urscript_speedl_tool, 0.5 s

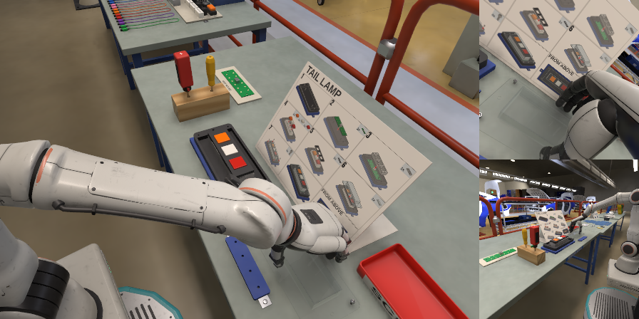R 135 636 341, 0 100 0, 89 0 45, 86, tips 21 13 177, 30 120 178, 6 120 178, -18 120 173, -39 124 155. Base. Camera 1533, 0 72 70, 100 0 0

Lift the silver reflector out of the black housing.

speedl(in_tool([0.144, -0.002, -0.088, 0.00, 0.00, 0.00]), a=5)
rq_move(118)
set_thumb([0.000, 0.016, 0.000])
set_index([0.000, -0.008, 0.000])
set_middle([0.000, -0.011, 0.000])
set_ring([0.000, -0.012, 0.000])
set_little([0.000, -0.014, 0.000])
set_base([0.000, 0.000, 0.000])
